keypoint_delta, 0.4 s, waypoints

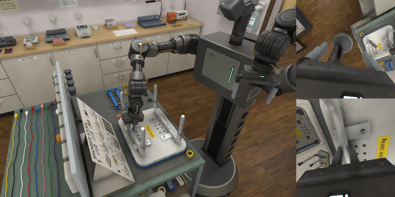R -103 813 759, -16 98 -7, 90 18 41, 21. L 384 439 575, 0 100 0, -96 0 29, 110. Base. Camera 876, 0 61 79, 100 1 0

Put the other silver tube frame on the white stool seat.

R500506500518504508481497491 L500500500 B500500500
